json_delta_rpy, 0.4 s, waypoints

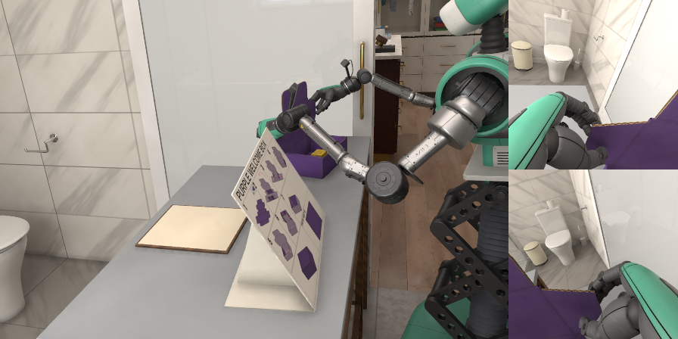R 645 -149 153, 25 73 -64, 95 -32 0, 23, tips 15 28 124, 24 66 125, 7 67 125, -10 40 66, -21 39 59. L 650 159 150, 22 -73 -65, -96 -29 0, 22, tips 15 -29 125, 24 -67 126, 6 -66 126, -10 -40 66, -22 -39 60. Base. Camera -102 1460 645, 50 -78 -38, -85 -52 -8

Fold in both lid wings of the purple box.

{"right": {"position": {"x": -0.1, "y": -0.2, "z": 0.0}, "grip": 0.13, "thumb": {"thumb_x": -0.4, "thumb_y": 4.7, "thumb_z": 0.0}, "index": {"index_x": 0.0, "index_y": -8.0, "index_z": 0.1}, "middle": {"middle_x": 0.0, "middle_y": -6.5, "middle_z": 0.0}, "ring": {"ring_x": 0.0, "ring_y": 0.0, "ring_z": -0.2}, "little": {"little_x": 0.2, "little_y": 0.1, "little_z": 0.5}}, "left": {"position": {"x": 0.0, "y": -0.1, "z": 0.1}, "grip": 0.06, "thumb": {"thumb_x": -0.9, "thumb_y": -7.7, "thumb_z": 0.0}, "index": {"index_x": 0.1, "index_y": 11.6, "index_z": 0.1}, "middle": {"middle_x": 0.0, "middle_y": 9.7, "middle_z": 0.2}, "ring": {"ring_x": -0.7, "ring_y": 0.0, "ring_z": -0.3}, "little": {"little_x": 0.2, "little_y": -0.8, "little_z": -0.5}}, "base": {"forward": 0.1, "left": 0.0, "turn_left": 0.0}}
